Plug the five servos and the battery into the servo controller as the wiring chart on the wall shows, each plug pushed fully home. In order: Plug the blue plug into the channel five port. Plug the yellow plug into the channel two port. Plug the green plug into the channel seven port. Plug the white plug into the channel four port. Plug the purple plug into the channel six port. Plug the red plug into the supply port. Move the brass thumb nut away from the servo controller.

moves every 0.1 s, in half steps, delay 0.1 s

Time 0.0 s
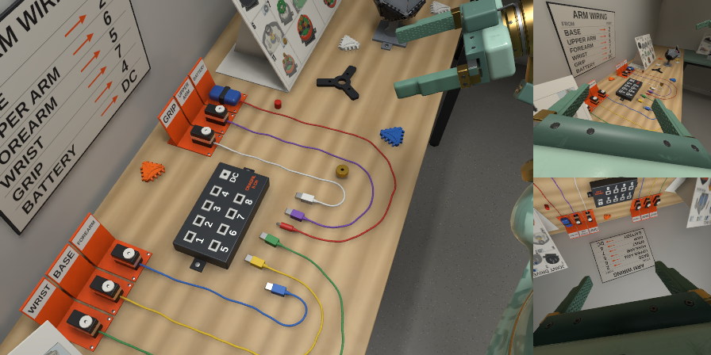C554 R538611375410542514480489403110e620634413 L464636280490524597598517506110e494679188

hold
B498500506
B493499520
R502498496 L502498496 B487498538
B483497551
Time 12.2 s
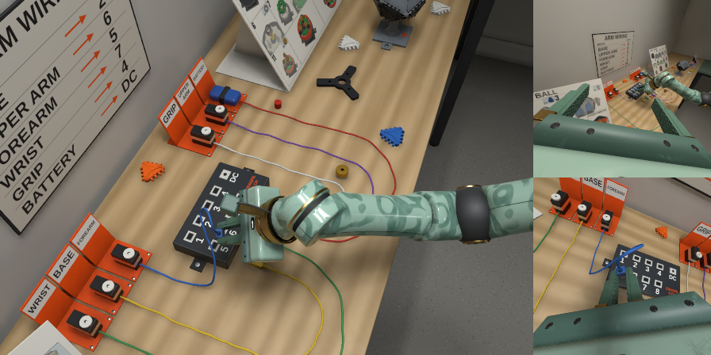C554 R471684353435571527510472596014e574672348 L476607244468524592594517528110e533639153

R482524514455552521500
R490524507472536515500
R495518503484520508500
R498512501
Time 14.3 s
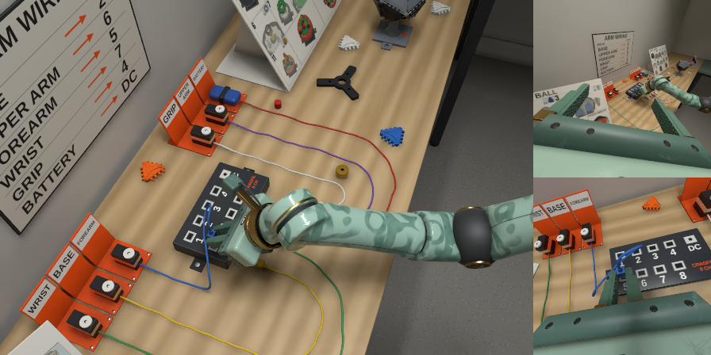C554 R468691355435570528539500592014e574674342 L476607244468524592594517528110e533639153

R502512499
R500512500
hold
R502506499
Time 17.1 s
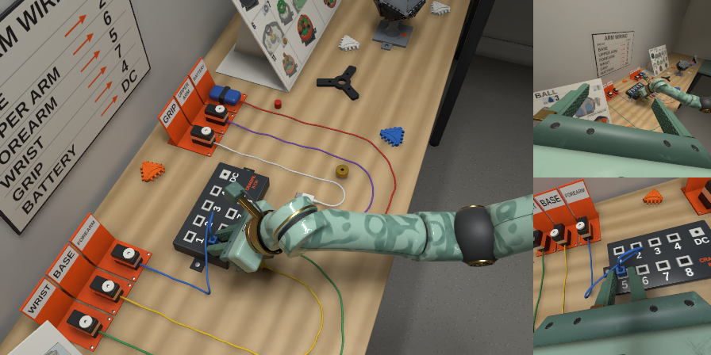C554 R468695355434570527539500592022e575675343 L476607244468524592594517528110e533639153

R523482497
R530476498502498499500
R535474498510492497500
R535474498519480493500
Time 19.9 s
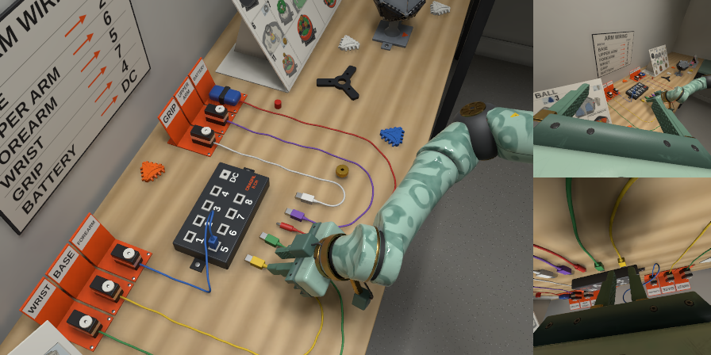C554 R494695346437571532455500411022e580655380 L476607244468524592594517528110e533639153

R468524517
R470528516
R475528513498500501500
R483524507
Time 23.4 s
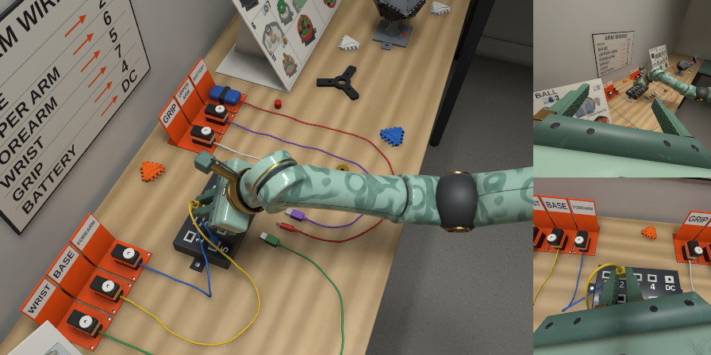C554 R461684367435571528523483596014e567665353 L476607244468524592594517528110e533639153

R497520504484518508500
R498514501
R500508500
hold
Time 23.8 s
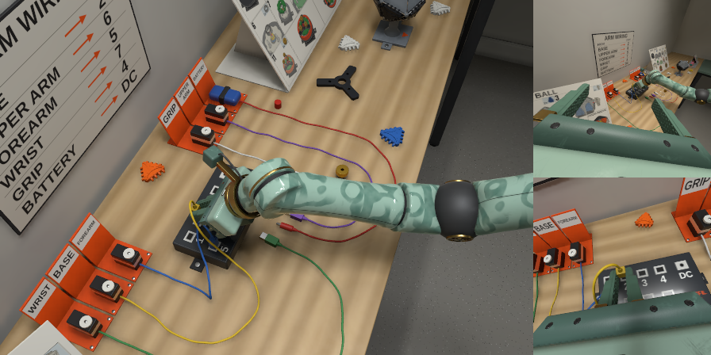C554 R460689368435570528539500592014e567667350 L476607244468524592594517528110e533639153

hold
hold
R500502500
R499508503499500503500
R499510503
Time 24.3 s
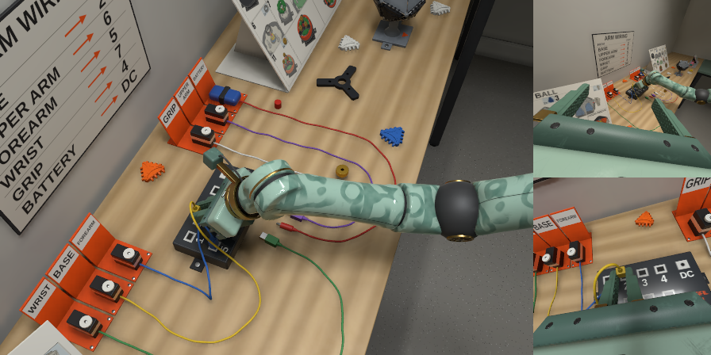C554 R460690368434570528539500592014e568667350 L476607244468524592594517528110e533639153

R501512502
R502512499
R502512499
hold
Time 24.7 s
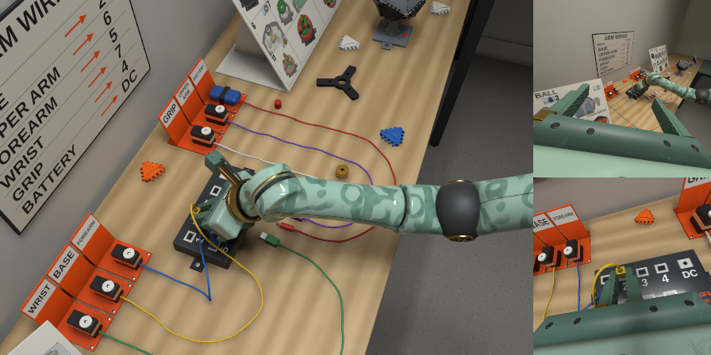C554 R460693368434570528539501592014e568667350 L476607244468524592594517528110e533639153

hold
hold
R500512500
R498518501
R498520501
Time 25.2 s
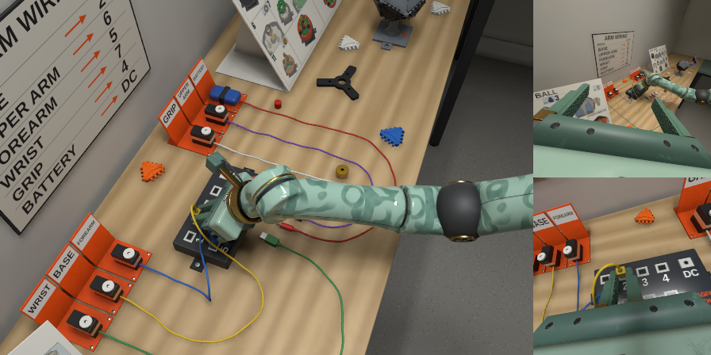C554 R460694368433569527539501592014e568668350 L476607244468524592594517528110e533639153

R498524501
R498526501
hold
R500510500
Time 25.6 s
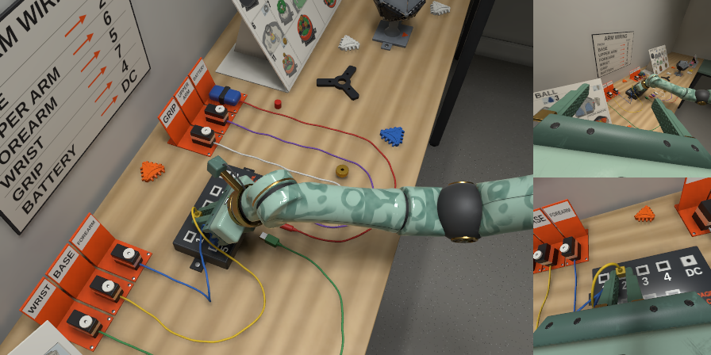C554 R460696368433569528539500592014e569668350 L476607244468524592594517528110e533639153

R500504500
R500500500
R500496500
hold
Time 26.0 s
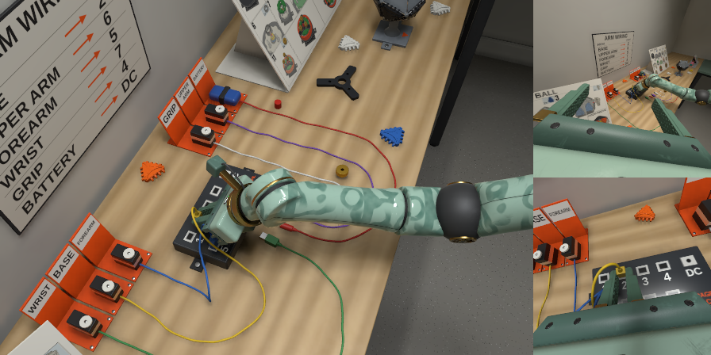C554 R460695368434570528539501592014e569668350 L476607244468524592594517528110e533639153

R500498500
hold
hold
hold
R500500500500500500510
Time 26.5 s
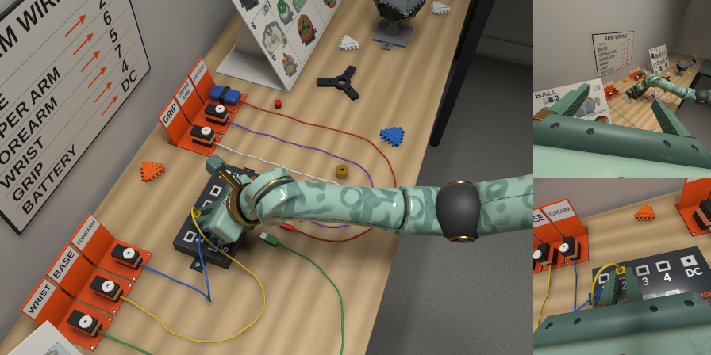C554 R460695368434570527539501592014e568668350 L476607244468524592594517528110e533639153

R500500500500500500508
R502500499
hold
hold
hold
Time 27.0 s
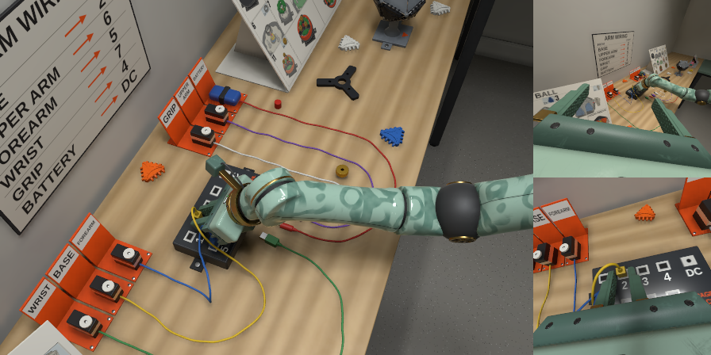C554 R460695368434570527539501592022e568668350 L476607244468524592594517528110e533639153

R508494498
R519486497
R529478496
R538472496502500499500
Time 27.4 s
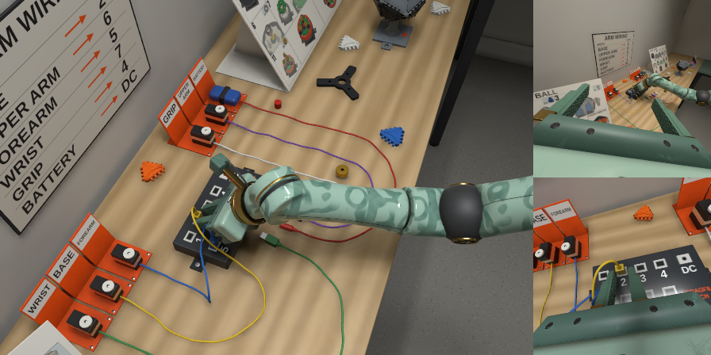C554 R462694368434570527539500592022e570669350 L476607244469524592595517528110e533639153

R543470496509492495500
R544470498519482493500
R544470498535464484500
R546472497552448478500e528496551
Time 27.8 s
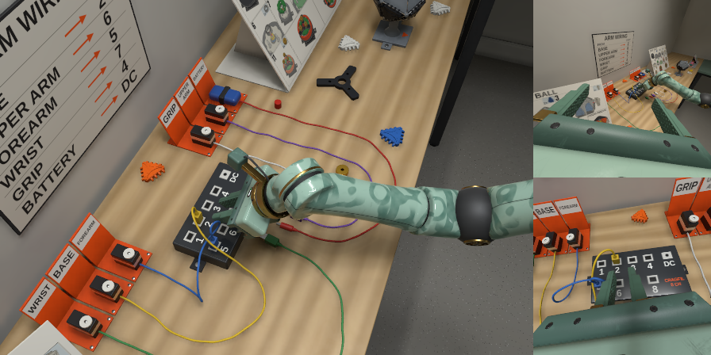C554 R471687367434570528529490595022e576673351 L476607244469524592595517528110e533639153

R546474497560438473500e530488561
R547476496563434470500e527484560
R547480491565434469500e524482560
R547484487565432469500e525478557
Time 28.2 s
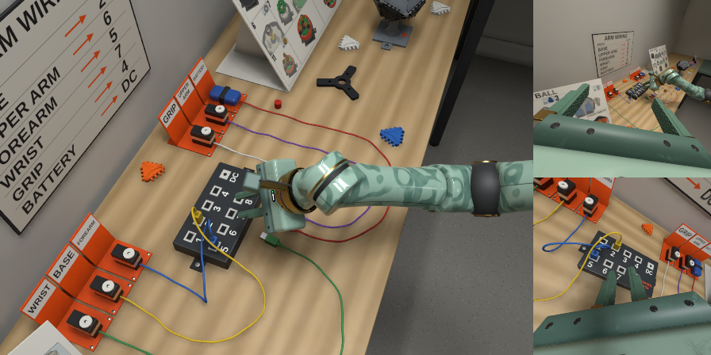C554 R483681365435570530474442578022e584670366 L476607244469524592595517528110e533639153

R550490483565432469500
R549494481564432467500
R547504478566432466500
R543514475564432467500
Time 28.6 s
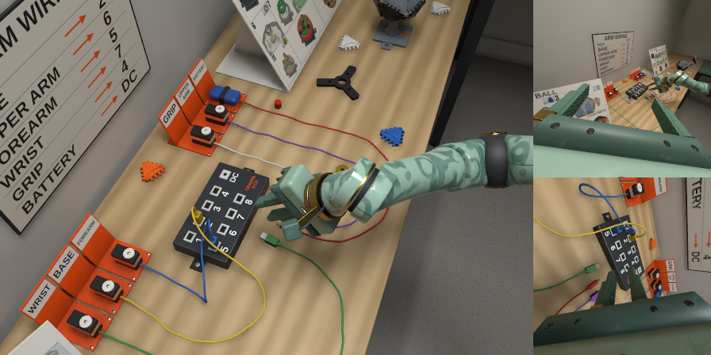C554 R493680361436570532432429520022e589665376 L476607244468524592594517528110e533639153

R537524476563434465500
R532534479563432465500
R523540484561432466500
R515542490561434466500
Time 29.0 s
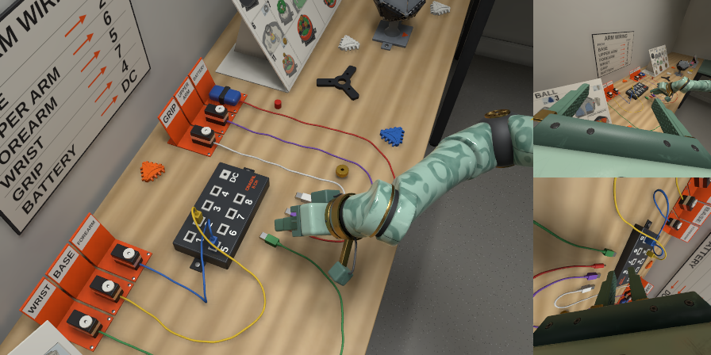C554 R500687357438570534424455453022e591660382 L476607244468524592594517528110e533639153

R506538495558438468500
R502530499548446471500
R500520500534460478500
R501512502522476486500
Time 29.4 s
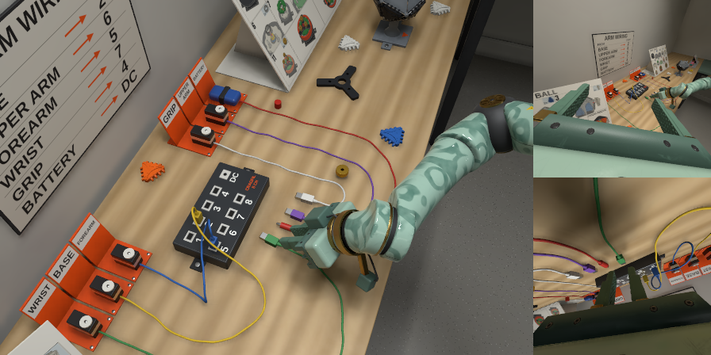C554 R500694356439571536443492419022e589656385 L476607244468524592594517528110e533639153

R502504499511488494500
hold
hold
hold
R488508508
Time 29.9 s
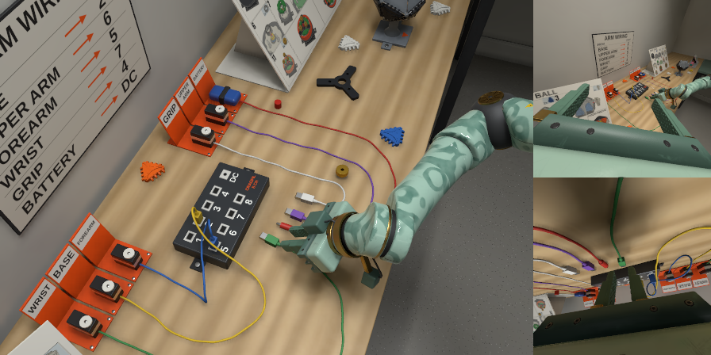C554 R501695356439570536449500414022e588655385 L476607244468524592594517528110e533639153

R476518515
R471526517
R472528515500502500500
R477526512
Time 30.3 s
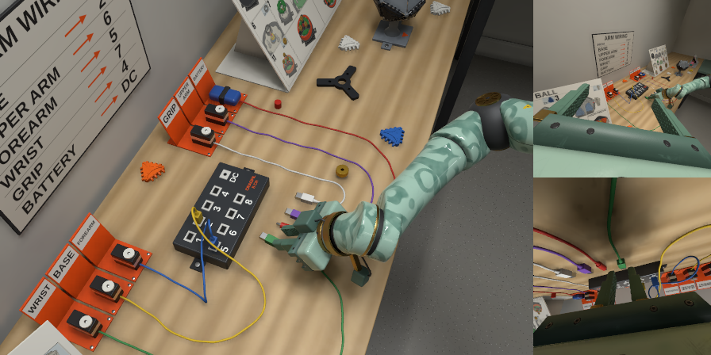C554 R495699359439571536449500414022e585655384 L476607244468524592594517528110e533639153

R485522510
R493514504
R500504500
hold
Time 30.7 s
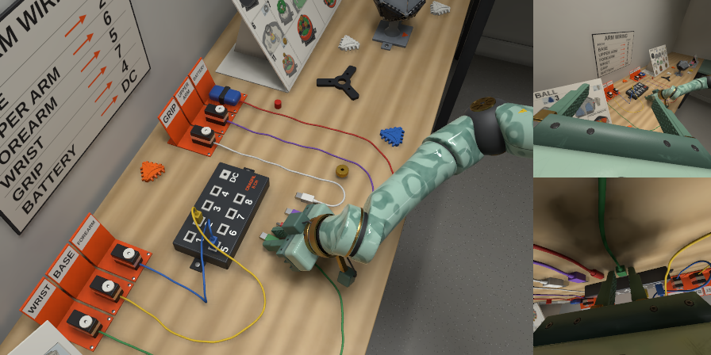C554 R492703361440571537448500414022e584656383 L476607244468524592594517528110e533639153

hold
hold
R500500500500500500478
hold
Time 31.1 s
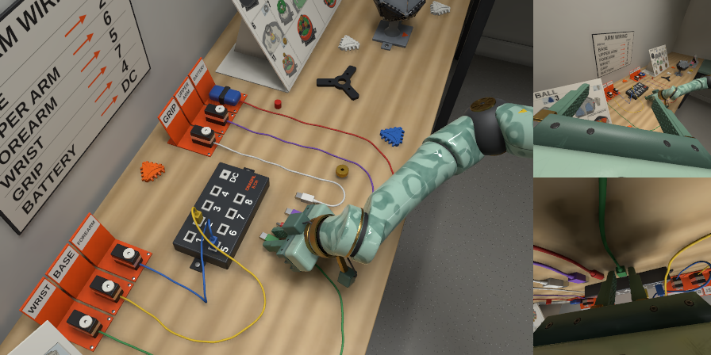C554 R493703361439571537448500414014e585656383 L476607244468524592594517528110e533639153

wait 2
R500496500
R500490500
R500480500495504503500
R498470501488512506500
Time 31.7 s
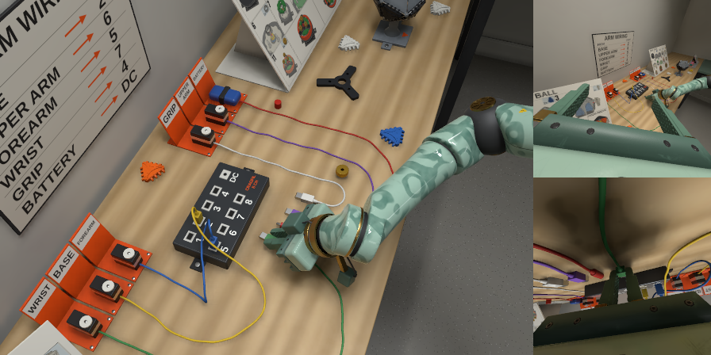C554 R492702361439571536448500414014e584655383 L476607244468524592594517528110e533639153

R497464504476528515500
R496462505460546523500
R493464504448558529500
R489464506443564534500
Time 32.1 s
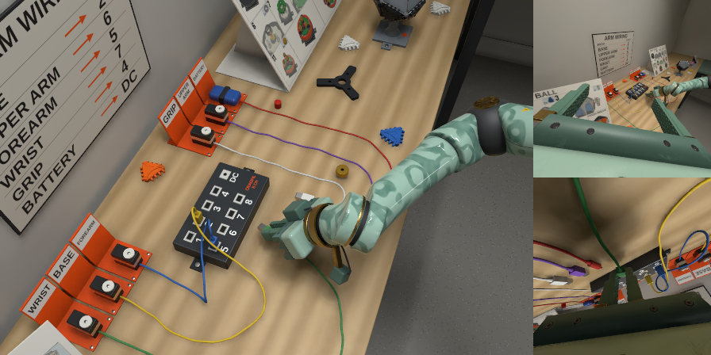C554 R492694361439571535430473434014e586658382 L476607244468524592594517528110e533639153

R488466508441566533500
R485468510441566533500
R483470511439568534500e497522477
R481472515439568534500
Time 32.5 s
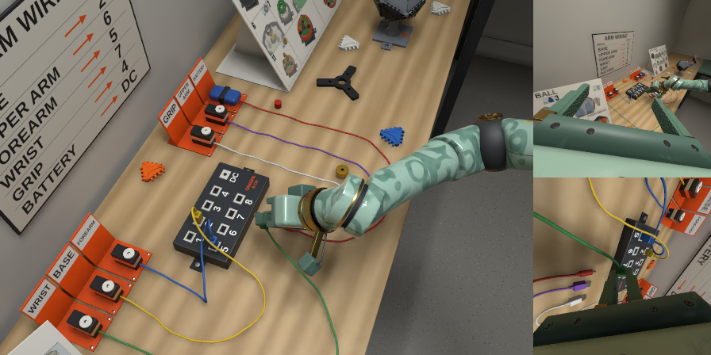C554 R489688363438571533422439485014e587662378 L476607244468524592594517528110e533639153

R479474516438566532500
R474480516438566532500
R473486517440566531500
R472492519439566530500
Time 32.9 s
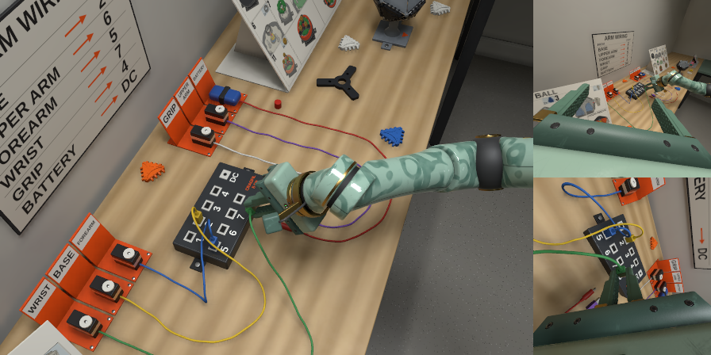C554 R483682366436571531454433559014e584668369 L476607244468524592594517528110e533639153

R472500519437566530500
R473510518437568530500
R478518514440564529500
R485524510444560527500
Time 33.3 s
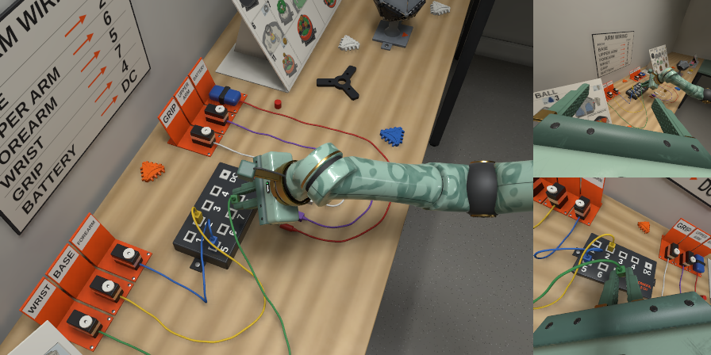C554 R477684370436571529506467594014e580673358 L476607244468524592594517528110e533639153

R492526506455548521500
R496522502472532515500
R498516501484518508500
R500510500
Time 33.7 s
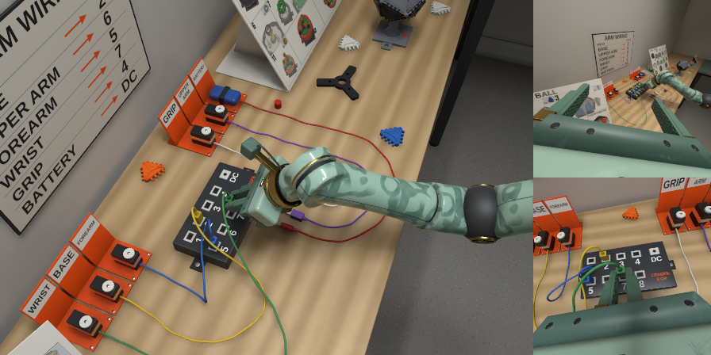C554 R475689371435570528538498593014e580675352 L476607244468524592594517528110e533639153

R500506500
hold
hold
R502498499
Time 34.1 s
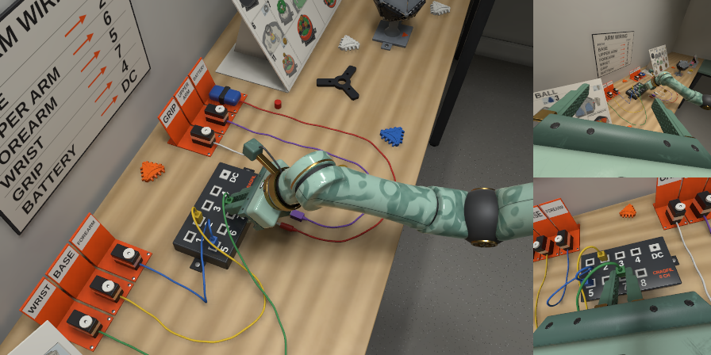C554 R475690371435570528539500592014e580676352 L476607244468524592594517528110e533639153

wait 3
R499504498498500501500
R499508498
R499510498498500501500
R500510500
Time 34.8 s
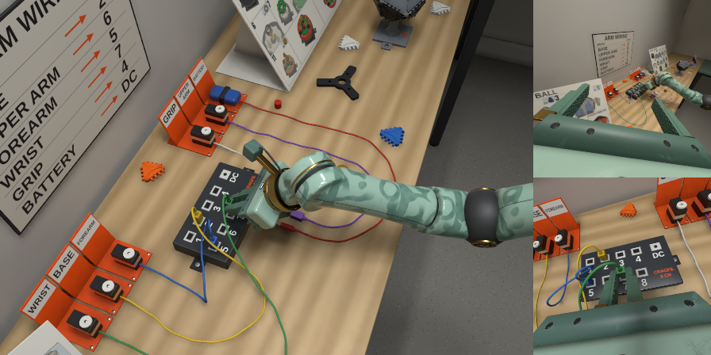C554 R475691371434570527539500592014e581676352 L476607244468524592594517528110e533639153

R502512499
R502512499
hold
hold
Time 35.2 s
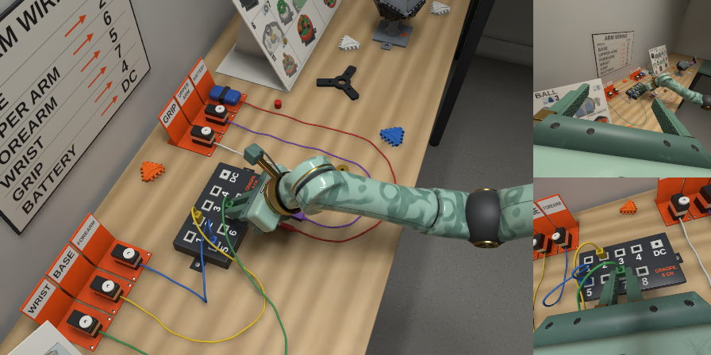C554 R475693371434570527539501592014e581676352 L476607244468524592594517528110e533639153

hold
R500512500
R498518501
R498520501
R498524501
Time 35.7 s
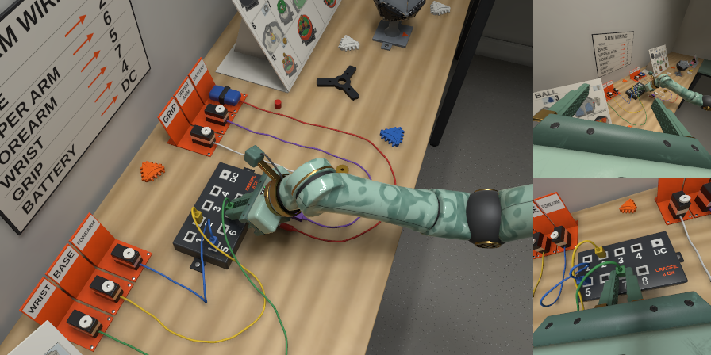C554 R475694371434569528539501592014e582676352 L476607244468524592594517528110e533639153

R498524501
R498518501
R500510500
R500504500
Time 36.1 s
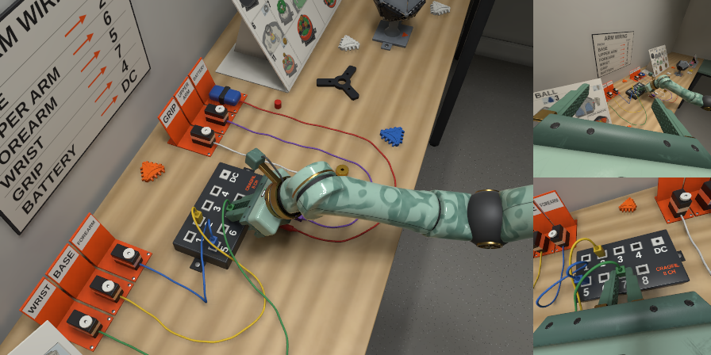C554 R475696371433569528539501592014e582677352 L476607244468524592594517528110e533639153

R500500500
R500496500
hold
R500498500
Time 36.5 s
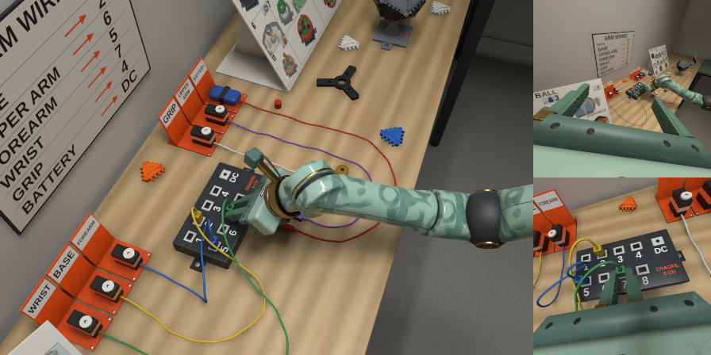C554 R475696371434570527539501592014e582677352 L476607244468524592594517528110e533639153

hold
hold
R500500500500500500510
R500500500500500500508
hold
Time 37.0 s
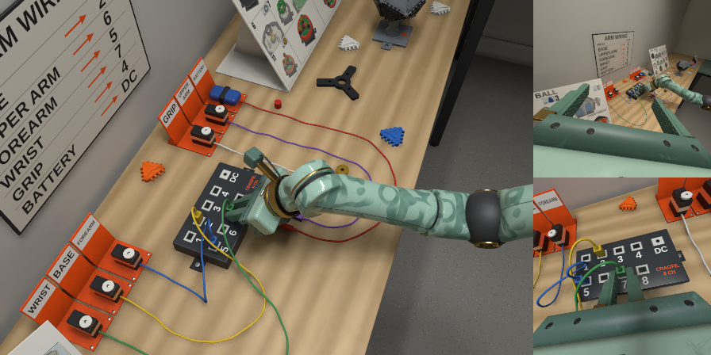C554 R475696371434570527539501592024e582676352 L476607244468524592594517528110e533639153

R502498499
hold
hold
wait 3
R508494498
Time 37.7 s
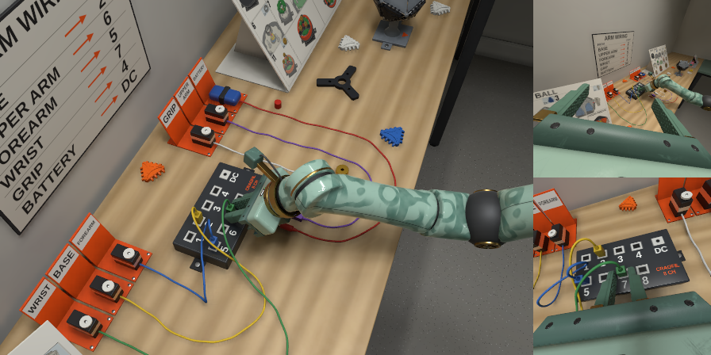C554 R475696371434570527539501592022e582676352 L476607244468524592594517528110e533639153

R519486497e514504506
R530478498
R539472498502498499500
R544470498507490496500
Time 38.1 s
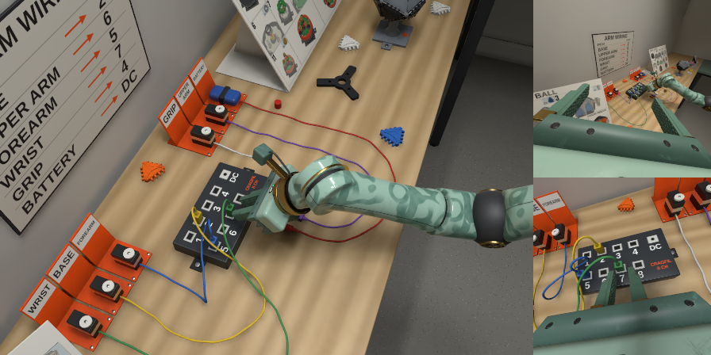C554 R481691371434570527538500592022e586678352 L476607244469524592595517528110e533639153

R546470501519480493500
R545470508537462485500
R546472510552444478500
R546474510560434473500
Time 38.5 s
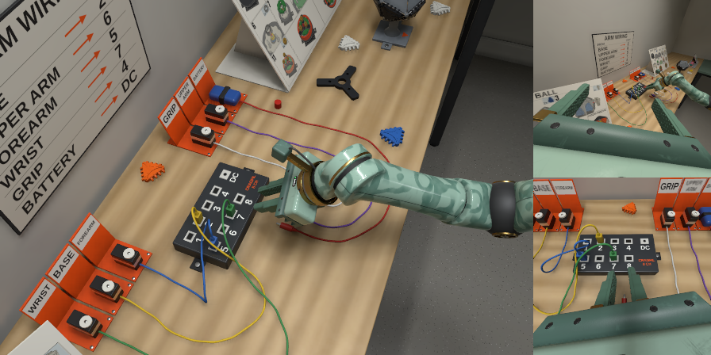C554 R489686371434570527518479596022e591678357 L476607244469524592595517528110e533639153

R548476511565430473500
R549480513567428472500
R550484514566428470500
R552490514566428470500
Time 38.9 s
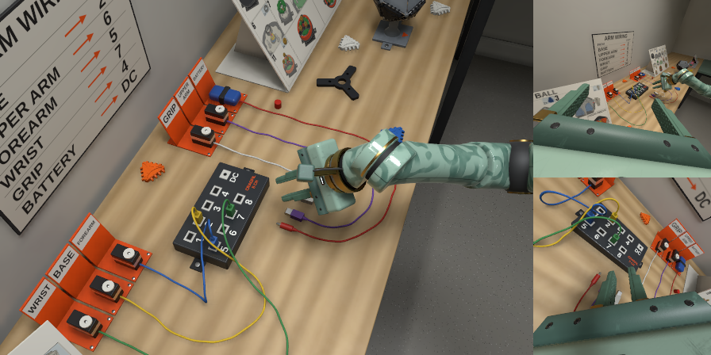C554 R501681374434570528458435564022e603669378 L476607244469524592595517528110e533639153

R552494514565428473500
R553502515565428473500
R550512514566428470500
R547524512566428470500
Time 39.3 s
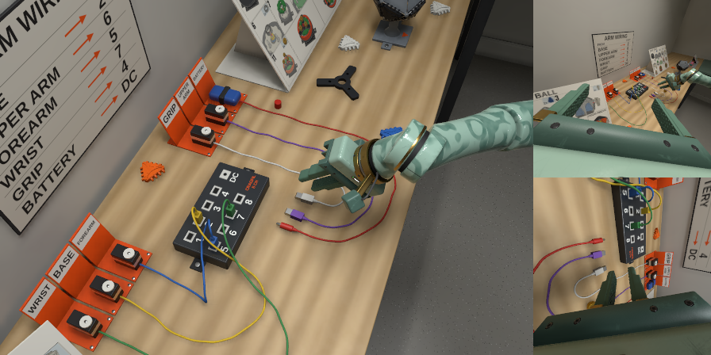C554 R513681377434570528426433496022e614657391 L476607244469524592595517528110e533639153

R539532509564428471500
R527540509565428473500
R517542507563428474500
R509538504559434474500
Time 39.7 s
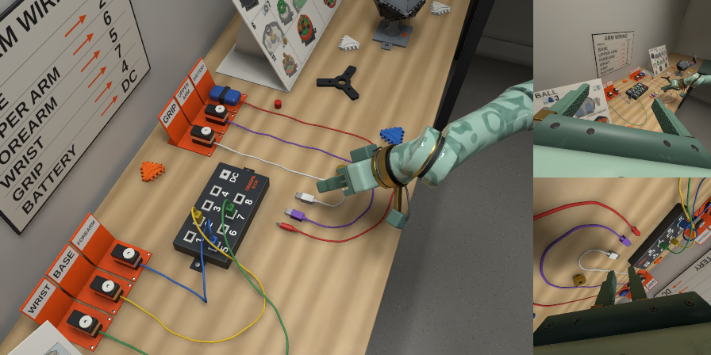C554 R518688379434570527432461438022e619650395 L476607244468524592594517528110e533639153

R504530503553442477500
R500520500539458484500
R500512500524474490500
R502506499512486496500
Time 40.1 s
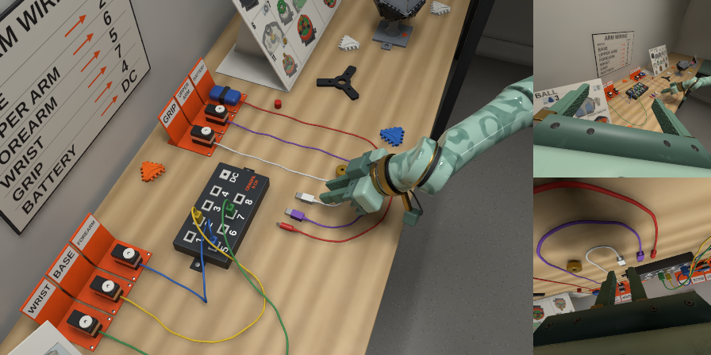C554 R519695380435571528460499409022e619647397 L476607244468524592594517528110e533639153

hold
hold
R500498500
R498500501
R488508506
